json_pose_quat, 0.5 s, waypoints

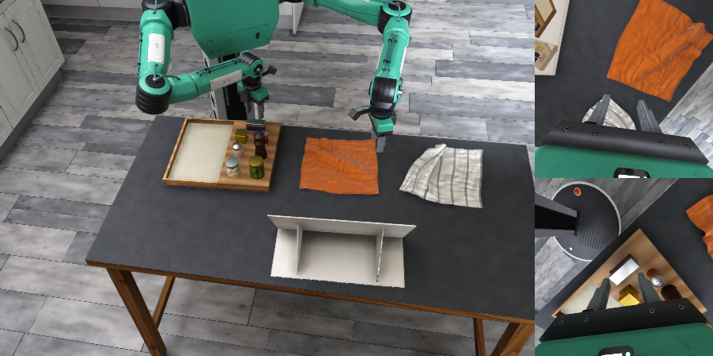R 332 -17 111, 0 0 -100, 88 48 0, 51. L 717 271 191, -1 0 -100, -98 22 1, 51. Base. Camera 1762 -395 1363, -65 18 -74, 33 94 -6
{"right": {"position": [0.332, -0.017, 0.111], "rotation": [0.000, -0.510, -0.860, 0.001], "gripper": 0.051}, "left": {"position": [0.717, 0.271, 0.191], "rotation": [0.003, 0.626, -0.780, -0.004], "gripper": 0.051}, "base": [0.000, 0.000, 0.000]}

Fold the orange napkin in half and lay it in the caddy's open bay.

{"right": {"position": [0.381, 0.030, 0.111], "rotation": [-0.001, -0.633, -0.774, -0.001]}, "left": {"position": [0.725, 0.270, 0.099], "rotation": [-0.002, 0.521, -0.854, -0.002]}, "base": [0.000, -0.001, 0.000]}
